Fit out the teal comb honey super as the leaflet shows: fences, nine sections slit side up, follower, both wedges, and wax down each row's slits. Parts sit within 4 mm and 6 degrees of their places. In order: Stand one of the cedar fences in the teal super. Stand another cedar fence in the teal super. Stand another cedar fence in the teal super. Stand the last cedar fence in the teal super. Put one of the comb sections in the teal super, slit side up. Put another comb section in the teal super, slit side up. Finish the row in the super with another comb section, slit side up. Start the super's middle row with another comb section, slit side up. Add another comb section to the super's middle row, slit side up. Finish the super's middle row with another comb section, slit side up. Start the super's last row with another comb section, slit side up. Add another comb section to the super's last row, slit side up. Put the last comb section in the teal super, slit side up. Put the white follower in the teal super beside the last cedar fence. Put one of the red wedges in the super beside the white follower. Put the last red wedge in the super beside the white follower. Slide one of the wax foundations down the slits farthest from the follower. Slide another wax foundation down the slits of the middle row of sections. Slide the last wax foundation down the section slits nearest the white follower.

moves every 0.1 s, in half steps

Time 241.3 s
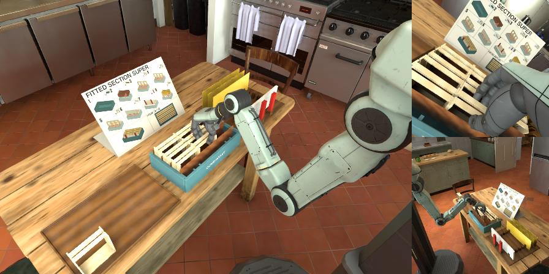C544 R501685443500600500425500566028t520531649i531578650m508579650r486551569e568673366

hold
hold
R501498498t501503499i500499500m500499500
R502498496t500499500i500499500m500499500
Ri500501500m500501500
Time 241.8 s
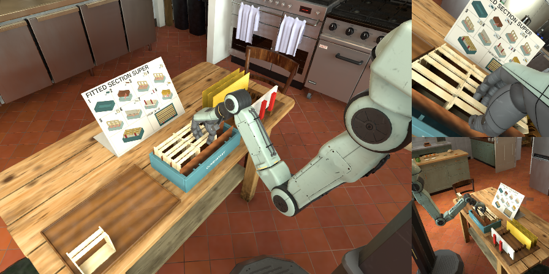C544 R501685442500600500425500566029t520530649i531579650m508579650r486551569e568673366

R501500498
Rt500499500i500501500m500502500
Ri500502500
Rt500495500i500506500m500505500r500500501
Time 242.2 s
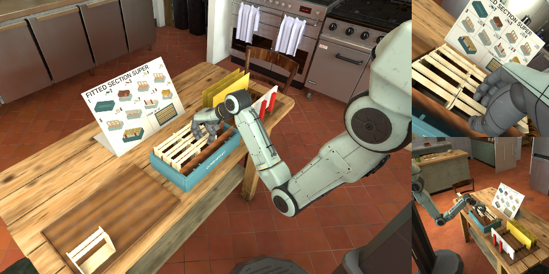C544 R501685442500600500425500566032t519529649i531580650m508581650r486551569e569673366

Rt500501500i500501500m500501500r500498506
R500488500t500498500i500503500m500503500r501498507
R497474496t500497500i500504500m500505500r501498507
R482466478r500500505
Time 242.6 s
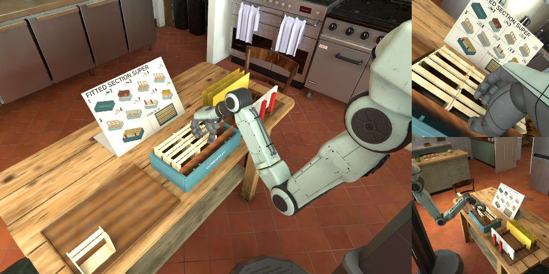C544 R501683442499600500425499566039t519527649i531585650m508585650r487548576e568673367

R464466455
R450476434r500500502
R441490421
R437498417
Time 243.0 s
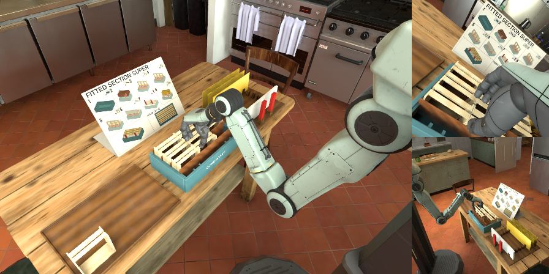C544 R491678429500600500425500566044t519524649i531587650m508588650r487548579e564673364

R435500416500498500500
R436500418
R436500418
R435500416
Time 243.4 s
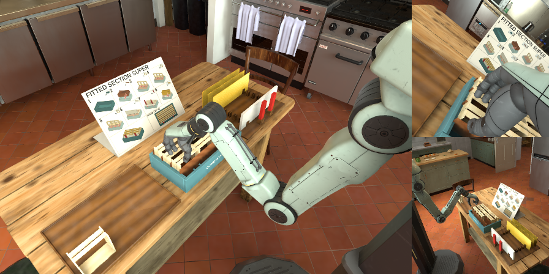C544 R476678410500600501424500565044t519524649i531587650m508588650r487548579e560673358

R435500416
R437500417499500502500
R437500417
R437498417
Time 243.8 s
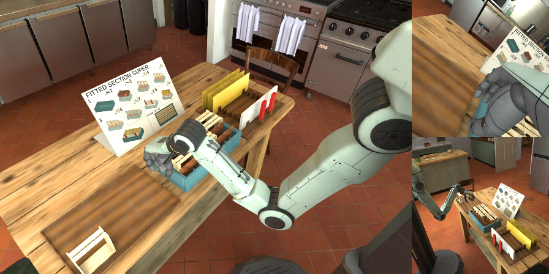C544 R462678392500600501424499565044t519524649i531587650m508588650r487548579e554672354

R437500417499498502500
R437500417
R437500417
R437498417501500503500
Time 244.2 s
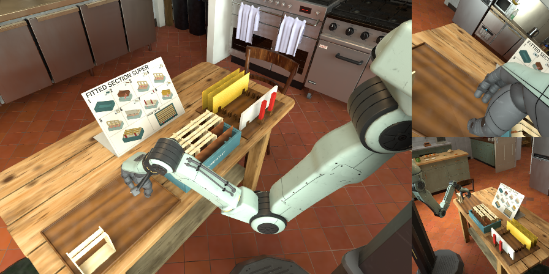C544 R448678373499600501424499565044t519524649i531587650m508588650r487548579e545669349

R437500417
R437500417
R434498417
R436498418
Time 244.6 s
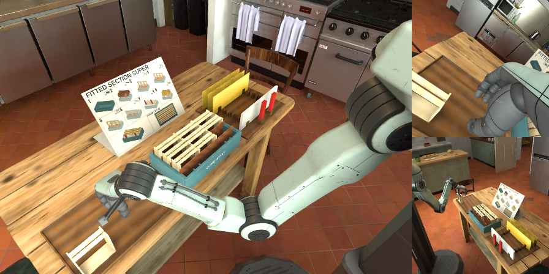C544 R434678355499600502424498565044t519524649i531587650m508588650r487548579e534664342

R439500417
R442504424
R448508434
R464512452
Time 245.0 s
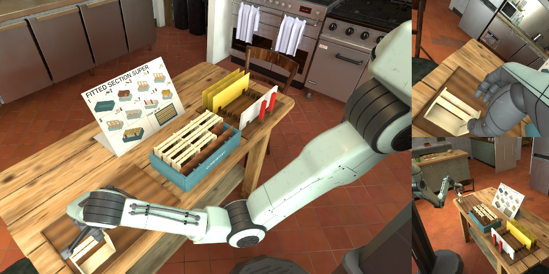C544 R421679338499600502424498565044t519524649i531587650m508588650r487548579e524658334

R479512471
R492508489
R499502497
hold
